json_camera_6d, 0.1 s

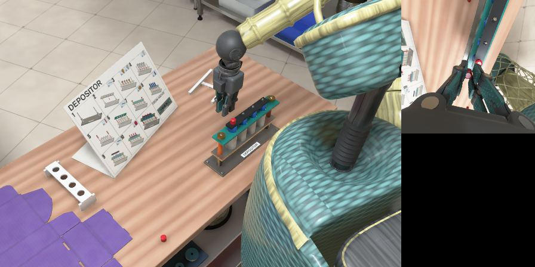R 80 -86 1280, -2 68 73, 71 53 -47, 13. Base. Camera 1106, 2 -69 -72
{"arm": {"position": [0.080, -0.086, 1.280], "rotation": [0.705, -0.505, 0.498, 0.709, 0.526, -0.470], "gripper": 0.013}, "base": [0.000, 0.000, 0.000]}

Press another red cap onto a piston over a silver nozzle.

{"arm": {"position": [0.124, -0.105, 1.294], "rotation": [0.706, -0.508, 0.493, 0.708, 0.523, -0.474], "gripper": 0.000}, "base": [0.000, 0.000, 0.000]}
